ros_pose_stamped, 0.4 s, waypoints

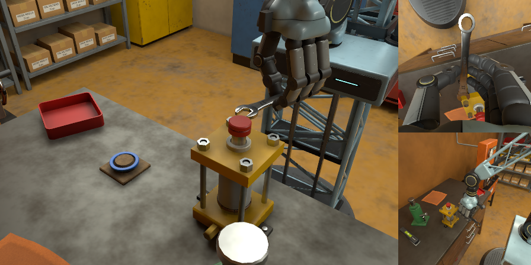R 454 110 1072, 3 7 -100, 30 95 8, 12, tips 0 -20 175, 30 15 178, 0 16 177, -30 16 178. Base. Camera 1010 342 1398, -65 -49 -58, -61 79 0
pose: {position: {x: 0.4536, y: 0.1104, z: 1.0722}, orientation: {x: 0.152, y: 0.988, z: 0.038, w: 0.011}}
gripper: {position: 0.0119}
thumb: {thumb_x: 0.0000, thumb_y: -0.0195, thumb_z: 0.1752}
index: {index_x: 0.0303, index_y: 0.0151, index_z: 0.1775}
middle: {middle_x: 0.0000, middle_y: 0.0157, middle_z: 0.1775}
ring: {ring_x: -0.0303, ring_y: 0.0160, ring_z: 0.1776}
base: {forward: 0.0000, left: 0.0000, turn_left: 0.000}

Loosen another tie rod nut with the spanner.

pose: {position: {x: 0.4632, y: 0.1077, z: 1.0722}, orientation: {x: 0.152, y: 0.988, z: 0.035, w: 0.011}}
gripper: {position: 0.0000}
thumb: {thumb_x: 0.0000, thumb_y: 0.0001, thumb_z: 0.1667}
index: {index_x: 0.0303, index_y: 0.0020, index_z: 0.1724}
middle: {middle_x: 0.0000, middle_y: 0.0058, middle_z: 0.1737}
ring: {ring_x: -0.0303, ring_y: 0.0029, ring_z: 0.1720}
base: {forward: -0.0002, left: 0.0000, turn_left: 0.000}
